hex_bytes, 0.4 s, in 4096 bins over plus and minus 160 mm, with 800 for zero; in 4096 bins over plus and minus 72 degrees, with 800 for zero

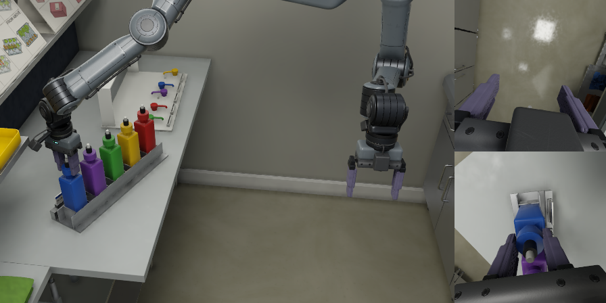R -459 984 1236, 0 100 0, -90 0 45, 39. L 350 823 954, -1 98 -17, -100 0 7, 94. Base. Camera 1183, 1 60 80, 100 -1 0

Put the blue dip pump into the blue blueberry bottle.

7FD7FA806802803D42AFE800800800800800800000800800800
